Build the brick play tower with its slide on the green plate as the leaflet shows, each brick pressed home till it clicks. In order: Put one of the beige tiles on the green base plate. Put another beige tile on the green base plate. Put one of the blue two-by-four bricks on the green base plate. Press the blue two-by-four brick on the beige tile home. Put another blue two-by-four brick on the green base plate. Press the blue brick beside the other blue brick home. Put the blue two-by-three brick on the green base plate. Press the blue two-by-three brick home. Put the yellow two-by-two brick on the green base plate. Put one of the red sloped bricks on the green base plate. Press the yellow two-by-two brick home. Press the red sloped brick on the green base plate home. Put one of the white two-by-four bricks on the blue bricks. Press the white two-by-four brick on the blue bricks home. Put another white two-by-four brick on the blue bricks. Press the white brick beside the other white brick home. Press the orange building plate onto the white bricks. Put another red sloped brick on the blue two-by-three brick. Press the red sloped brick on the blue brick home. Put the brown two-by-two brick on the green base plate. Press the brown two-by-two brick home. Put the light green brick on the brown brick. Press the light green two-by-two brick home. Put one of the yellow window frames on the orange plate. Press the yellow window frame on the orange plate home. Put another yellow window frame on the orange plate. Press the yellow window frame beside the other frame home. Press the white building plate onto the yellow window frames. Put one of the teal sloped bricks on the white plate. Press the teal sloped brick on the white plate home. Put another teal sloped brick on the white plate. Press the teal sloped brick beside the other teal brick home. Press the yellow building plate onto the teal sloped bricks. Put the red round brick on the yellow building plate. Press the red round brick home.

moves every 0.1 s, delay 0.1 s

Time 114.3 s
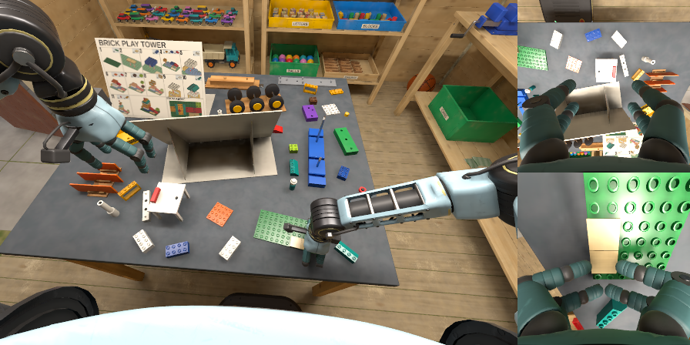C556 R539666295506600497524501597030t519477608i519523608m481513609r481488609e598566289 L433583315497600504400497508075t519546631i519454631m481454631r481545631e378550267 E504556

Rt500497502
Rt500499501i500503502r500493501
Ri500504502
hold
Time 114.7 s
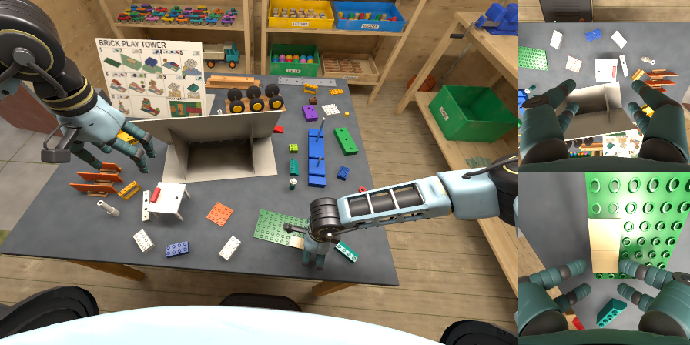C556 R539665295506600497524501597035t519473611i519524610m481526611r481474611e598566289 L433583315497600504400497508075t519546631i519454631m481454631r481545631e378550267 E504556

R501496500i500505503
R501491500
R501485499i500504503
R500481499i500501500
R500480498i500499499
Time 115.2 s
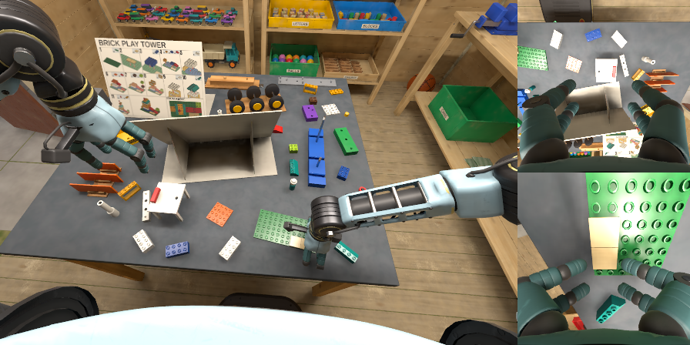C556 R539662295506600497524501597039t519473612i519528613m481526611r481474611e599564288 L433583315497600504400497508075t519546631i519454631m481454631r481545631e378550266 E504556

R501483499
R500489499
hold
hold
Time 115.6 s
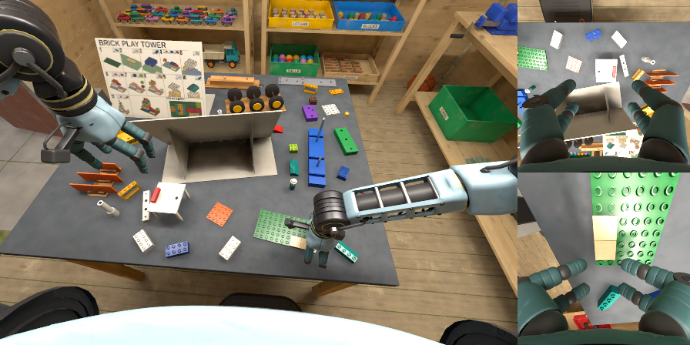C556 R539657295506600497524501597038t519473612i519527612m481526611r481474611e600561288 L433583315497600504400497508075t519546631i519454631m481454631r481545631e378550267 E504556

hold
R501492499
R501484499
R501479499
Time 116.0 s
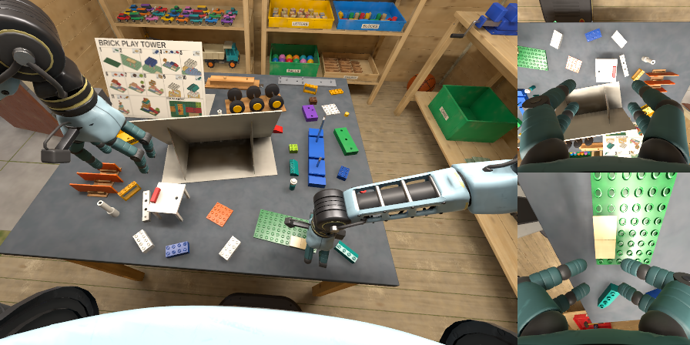C556 R539654295506600497524501597038t519473612i519527612m481526611r481474611e601560288 L433583315497600504400497508075t519546631i519454631m481454631r481545631e378550266 E504556

R500480499
R500486499
hold
hold
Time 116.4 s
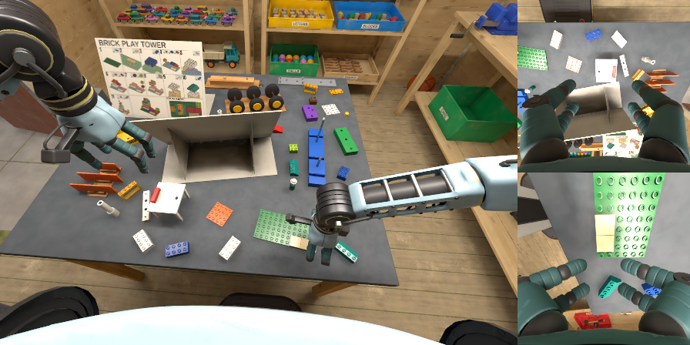C556 R539649295506600497524501597038t519473612i519527612m481526611r481474611e602558287 L433583315497600504400497508075t519546631i519454631m481454631r481545631e378550267 E504556

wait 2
Rt500498502i500501502m500502503r500498503
Rt500490511i500510511m500511511r500489511
Rt500477518i500524519m500525519r500475519
Rt500468516i500533517m500533517r500467517
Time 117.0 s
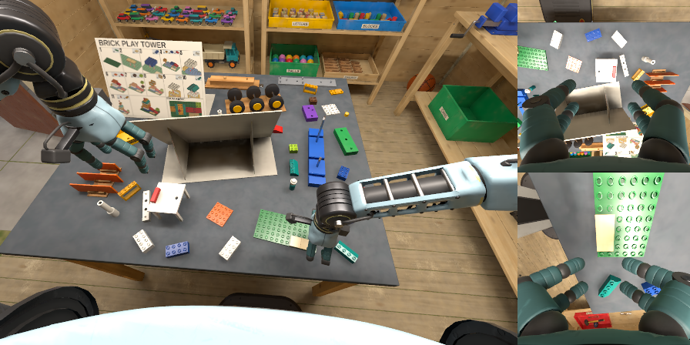C556 R539649295506600497524501597058t519462623i519536622m481536621r481463622e602558287 L433583315497600504400497508075t519546631i519454631m481454631r481545631e378550267 E504556

Rt500474509i500528510m500528510r500472510
Rt500486503
Rt500493500i500509500m500509500r500492500
Rm500504500
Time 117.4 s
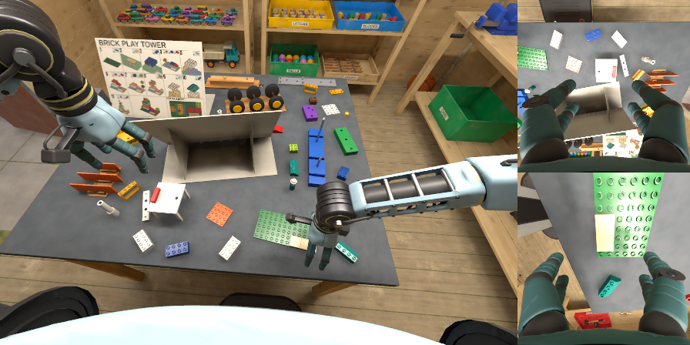C556 R539649295506600497524501597112t519436632i519564631m481564631r481436631e602558287 L433583315497600504400497508075t519546631i519454631m481454631r481545631e378550267 E504556

hold
R506498504500502500500t500512500i500488500m500488500r500512500
R516497512500505500500t500512500m500488500r500512500
R528494522501515501500t500511500m500489500r500511500
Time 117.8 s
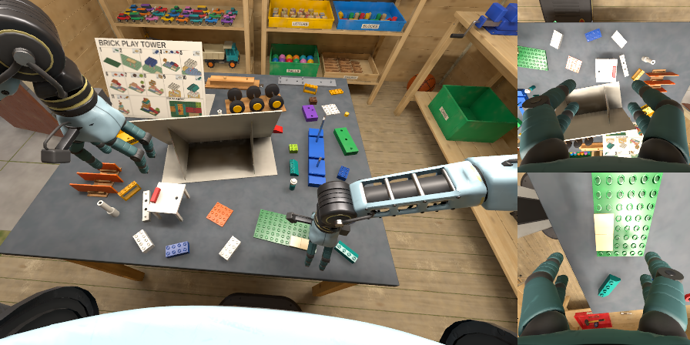C556 R541649296506600497526502597098t519444632i519558632m481558632r481443632e604557286 L433583315497600504400497508075t519546631i519454631m481454631r481545631e378550267 E504556

R538493530501528502500t500510499i500490499m500490499r500510499
R546491536502542502500t500511500i500490500m500489500r500511500e525491474
R551490541503551502500t500511500i500489500m500489500r500511500
R551492541504553502500t500512500i500489500m500488500r500511500
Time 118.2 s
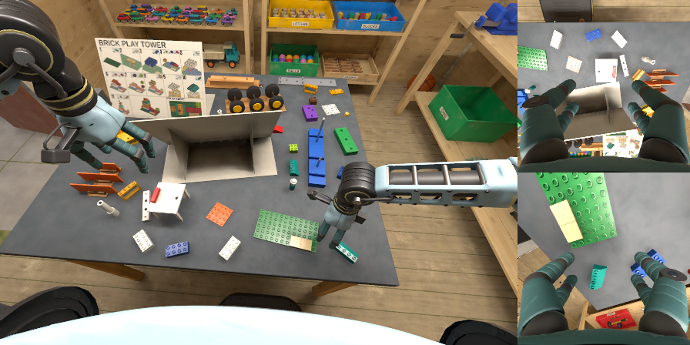C556 R555646308503600496563501578074t519456631i519547631m481546631r481454631e612554278 L433583315497600504400497508075t519546631i519454631m481454631r481545631e377550266 E504556

R548496538504550501500t500511500i500489500m500489500r500511500
R539505530503540501500t500511500i500489500m500489500r500511500
R526515521502528500500t500505500i500490500m500495500r500505500
R514518511502515500500t500504500i500495500m500495500r500505500
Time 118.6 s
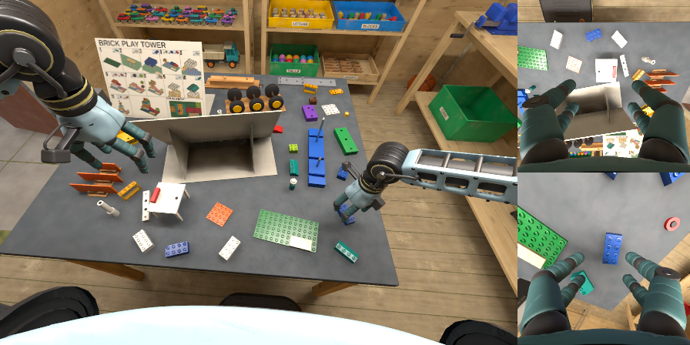C556 R568647320499600499593501538050t519468631i519534631m481535631r481466631e616555273 L433583315497600504400496508075t519546631i519454631m481454631r481545631e377550267 E504556

R506513504t500501500i500499500m500499500r500501500
Rt500505499i500495499m500493499r500507499
Rt500501500i500498500m500497500r500503500
R500500499500500500500t500503499i500494499m500494499r500506499
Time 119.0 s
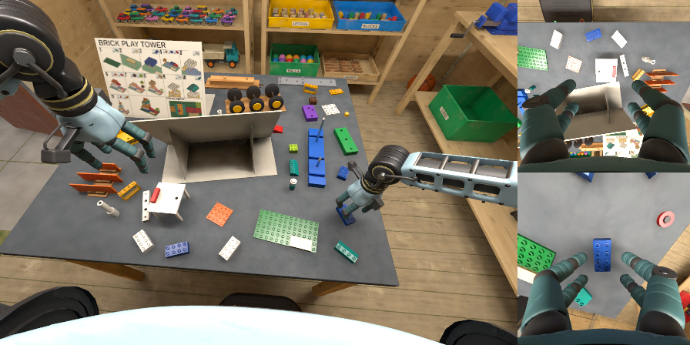C556 R570650321500600500595500533042t519472631i519530631m481530631r481470631e615556273 L433583315497600504400496508075t519546631i519454631m481454631r481545631e377550266 E504556

Rt500498500i500499500m500499500r500501500
Rr500499500
R500500499i500502500m500501500
R499506499m500501500
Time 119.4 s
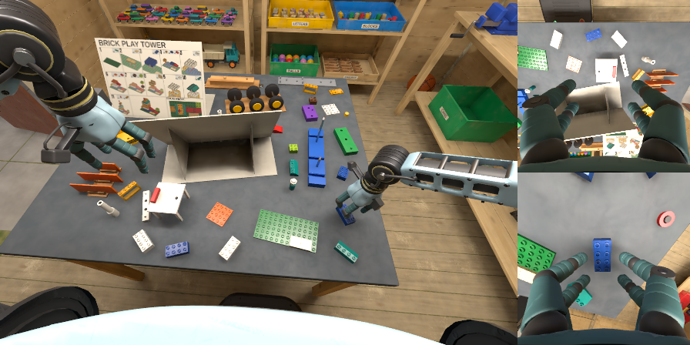C556 R570651321500600500595500533043t519470631i519529631m481529631r481471631e615556273 L433583315497600504400496508075t519546631i519454631m481454631r481545631e377550266 E504556

R498512499i500501500
R498519499
R499522499
R499521499
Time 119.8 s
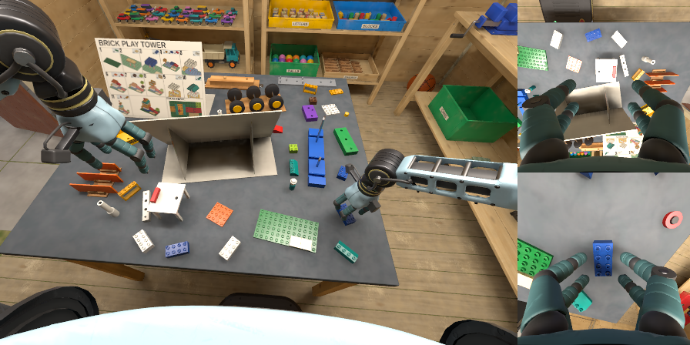C556 R569656321500600500595500533044t519470631i519530631m481530631r481470631e614559275 L433583315497600504400496508075t519546631i519454631m481454631r481545631e377550267 E504556

R500517499
R500512499
R500508498t500506500i500494500m500494500r500506500
Rt500502500i500496500m500496500r500504500
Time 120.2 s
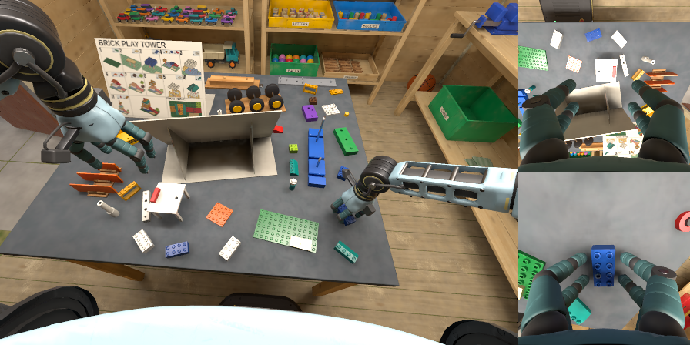C556 R569661321500600500595500533042t519471631i519529631m481529631r481471631e612561276 L433583315497600504400496508075t519546631i519454631m481454631r481545631e377550266 E504556

Rt500511498i500482496m500482496r500518496
Rt500505500i500495500m500495500r500505500
Ri500496501m500496501r500504501
Rt500505499i500491498m500490498r500511497
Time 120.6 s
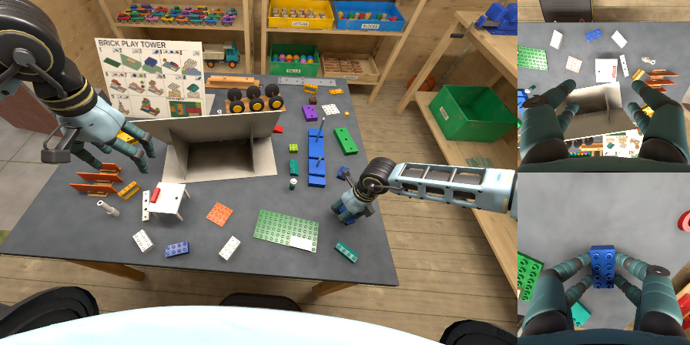C556 R569661321500600500595500533029t519477631i519522631m481522631r481477631e612561276 L433583315497600504400496508075t519546631i519454631m481454631r481545631e377550266 E504556

Rt500516494i500474489m500473489r500527489
Rt500525488i500462477m500461477r500539477
R500500500i500463479r500538478
Rt500523490m500463478
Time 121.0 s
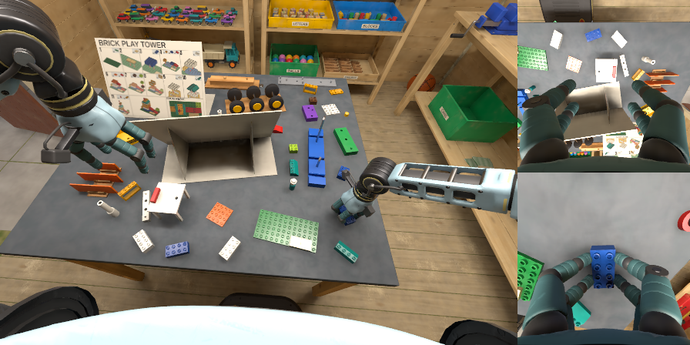C556 R569662321500600500595500533025t519479630i519520630m481520631r481479630e612561276 L433583315497600504400496508075t519546631i519454631m481454631r481545631e377550266 E504556

Rt500523490i500463478m500462478r500538478
Rm500462477
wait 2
R500496499
R500490498e502493499
R502478496500503499500e506487495
R503466493500509499500
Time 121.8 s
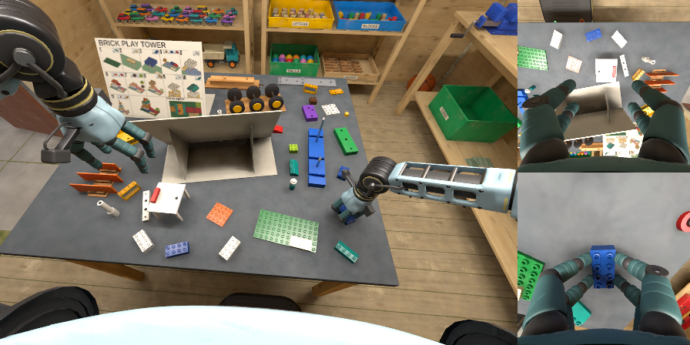C556 R569660321500600500595500533025t519479630i519520630m481520631r481479630e613560276 L433583315497600504400496508075t519546631i519454631m481454631r481545631e377550266 E504556

R505452490500522500500
R506441487500535500500
R507431485500546500500
R507424484500552500500
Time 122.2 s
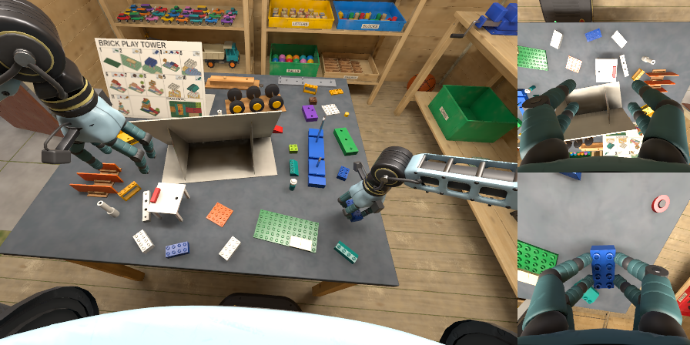C556 R571644318500600500600500506025t519479630i519520630m481520631r481479630e619553267 L433584315497600504400497508075t519546631i519454631m481454631r481545631e377550266 E504556

R507421483500555500500
R507420483499557500500
R507419483499557500500
R508420483499556500500
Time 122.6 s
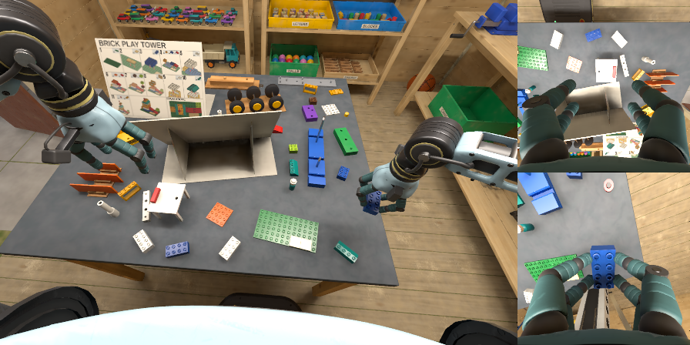C556 R573617313500600501584501445025t519479630i519520630m481520631r481479630e624548255 L433584315497600504400497508075t519546631i519454631m481454631r481545631e377550267 E504556

R507426484499552500500e504486482
R506434485499546500500e502487488
R505445488499534500500e501488492
R504456490499522500500
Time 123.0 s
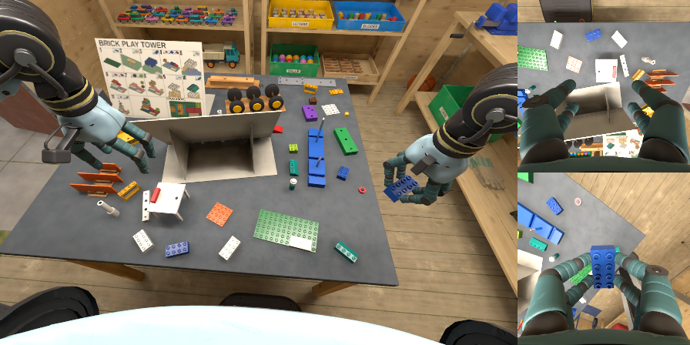C556 R576593308500600501540501408025t519479630i519520630m481520631r481479630e626544249 L433583315497600504400496508075t519546631i519454631m481454631r481545631e377550267 E504556

R503472494499512500500
R501486496
hold
hold
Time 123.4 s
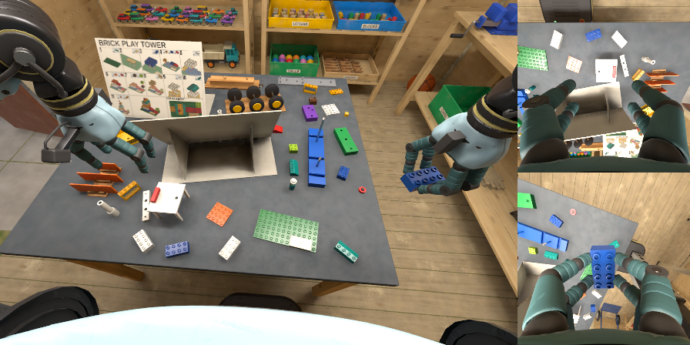C556 R576584306500600501526501403025t519479630i519520630m481520631r481479630e626542249 L433583315497600504400496508075t519546631i519454631m481454631r481545631e377550267 E504556

hold
B500500501
B500497509
B499493524
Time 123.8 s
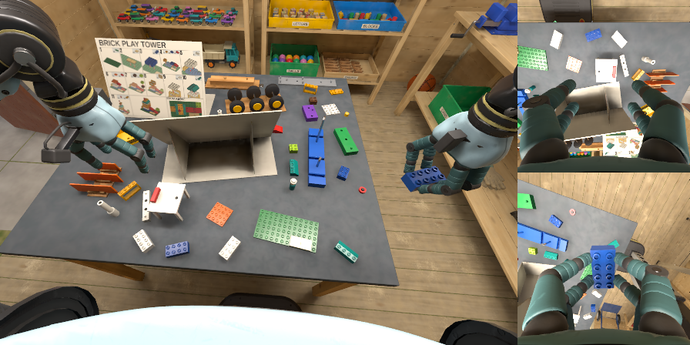C556 R576584306500600500526500403025t519479630i519520630m481520631r481479630e626542249 L433583315497600504400496508075t519546631i519454631m481454631r481545631e378550267 E504556

B499488541
B499484554
B499480563
B499479568
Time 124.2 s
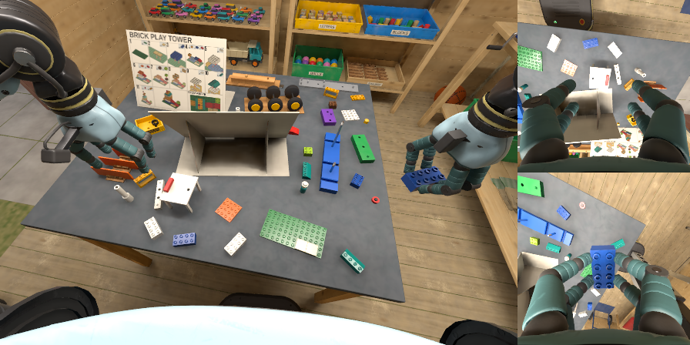C556 R577584306500600500526500403025t519479630i519520630m481520631r481479630e626542249 L433583315497600504400497508075t519546631i519454631m481454631r481545631e378550267 E504556

Ri500462477m500461476r500539477 B499479568
B499481563
B499485552
B499489538
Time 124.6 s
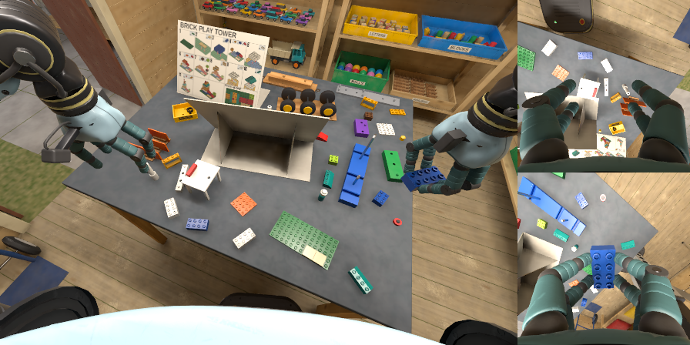C556 R576584306500600500526500403025t519479630i519520630m481520631r481479630e625542249 L433583315497600504400496508075t519546631i519454631m481454631r481545631e377550267 E504556

B500494522
hold
hold
hold
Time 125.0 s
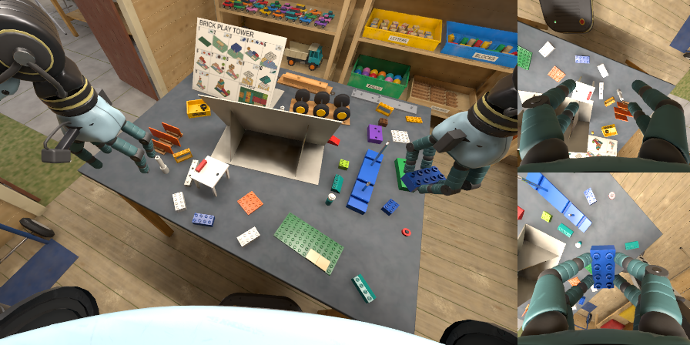C556 R576584306500600500526500403025t519479630i519520630m481520631r481479630e626542249 L433583315497600504400496508075t519546631i519454631m481454631r481545631e377550267 E504556

hold
hold
hold
hold
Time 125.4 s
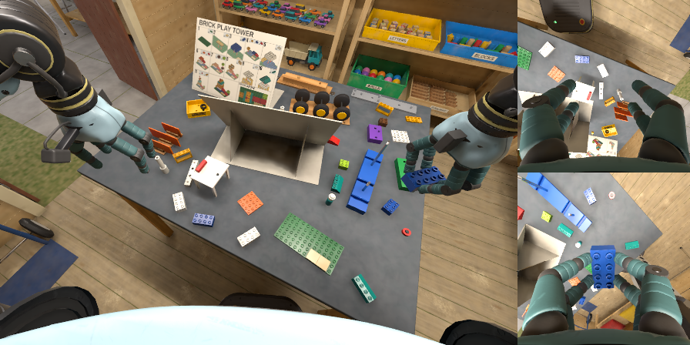C556 R576584306500600500526500403025t519479630i519520630m481520631r481479630e626542249 L433583315497600504400496508075t519546631i519454631m481454631r481545631e377550267 E504556

hold
R493511498500499500500
R485523497500497500500
R477537497500493500500
R471545497500488500500
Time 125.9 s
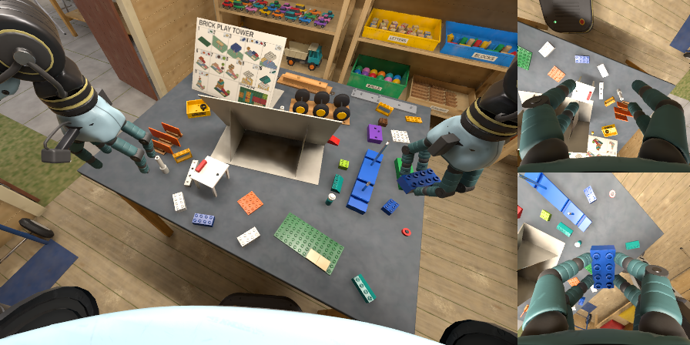C556 R574588306500600500527500404025t519479630i519520630m481520631r481479630e625543251 L433583315497600504400496508075t519546631i519454631m481454631r481545631e377550267 E504556

R467553496500484500500
R464557495500482501500
R462560495500481501500e486507536
R461561494500480501500
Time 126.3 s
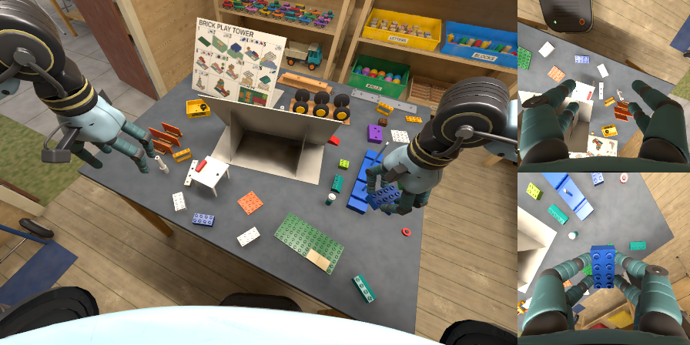C556 R563606305501600500544499410025t519479630i519520630m481520631r481479630e622545260 L433583315497600504400496508075t519546631i519454631m481454631r481545631e377550267 E504556

R461562495500480501500
R461562495500480501500t500522491m500461475
R461562495500480501500
R461561495500480501500
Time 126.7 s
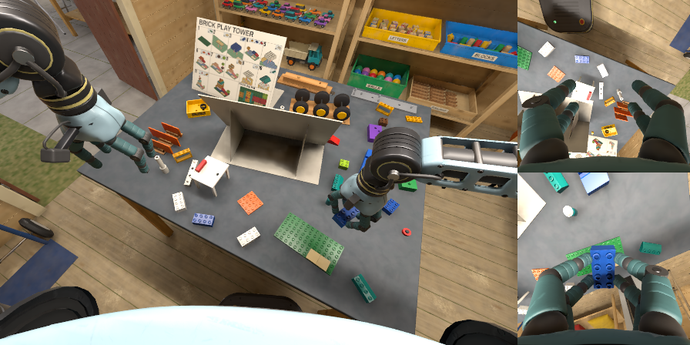C556 R550627304501600499563498423025t519479630i519520630m481520630r481479630e614550275 L433583315497600504400496508075t519546631i519454631m481454631r481545631e378550267 E504556

R464556495500482501500e466524537
R468550495500484501500
R474542496501488501500
R480533497
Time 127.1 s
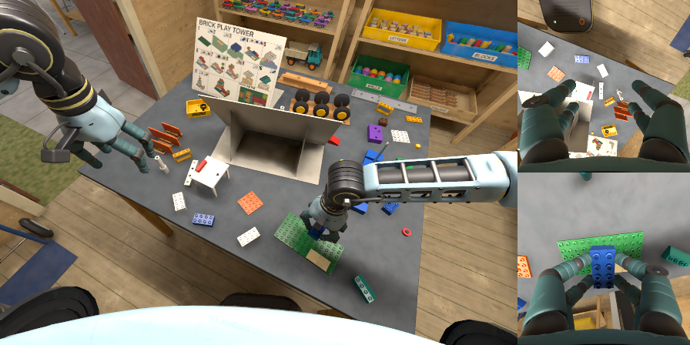C556 R538646302501600498578498437025t519479630i519520630m481520630r481479630e603558286 L433583315497600504400496508075t519546631i519454631m481454631r481545631e378550266 E504556

R487521498501496500500
hold
hold
hold
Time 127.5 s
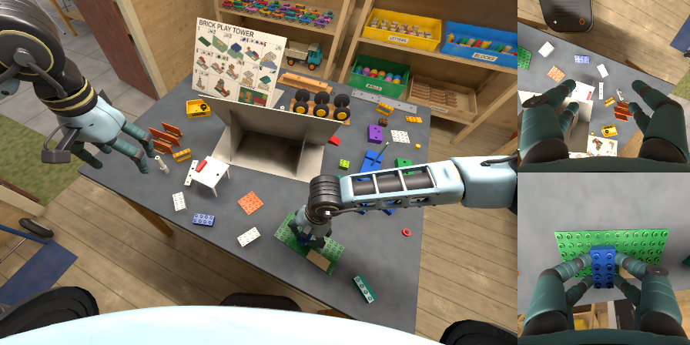C556 R534653302501600498581498441025t519479630i519520630m481520630r481479630e599562289 L433583315497600504400496508075t519546631i519454631m481454631r481545631e378550266 E504556

hold
hold
hold
R501500500
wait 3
